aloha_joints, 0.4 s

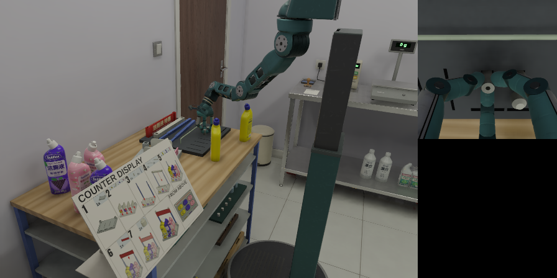R joints 33 39 47 40 -89 85, 535 -212 44, 0 0 -100, -51 -86 0, 10, tips 0 -13 152, 12 7 152, -11 6 152. Torso joints 788. Base. Camera -140 1268 718, 37 -84 -41, -91 -41 2
[0.578, 0.681, 0.816, 0.699, -1.546, 1.492, 0.07, 0.000, -0.013, 0.152, 0.012, 0.007, 0.152, -0.011, 0.006, 0.152, 0.788, 0.000, 0.000, 0.000]

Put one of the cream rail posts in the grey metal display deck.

[0.559, 0.653, 0.983, 0.698, -1.651, 1.594, 0.00, 0.000, 0.002, 0.144, -0.005, -0.003, 0.141, 0.007, -0.004, 0.140, 0.788, 0.000, 0.000, 0.000]
